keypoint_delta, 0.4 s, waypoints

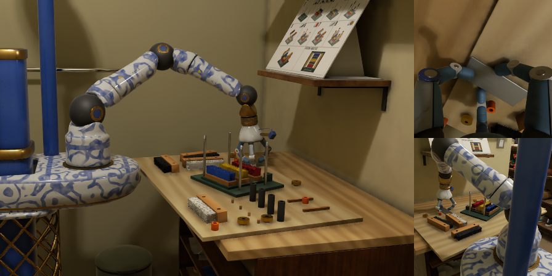R 181 429 1694, 16 99 6, -92 17 -35, 43, tips 0 -25 131, 29 13 133, -29 13 134. Base. Camera 445, 0 20 98, 100 -3 0

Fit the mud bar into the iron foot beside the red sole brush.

R499487500484502494515496506t500502499i485495493m514496493 B500500500
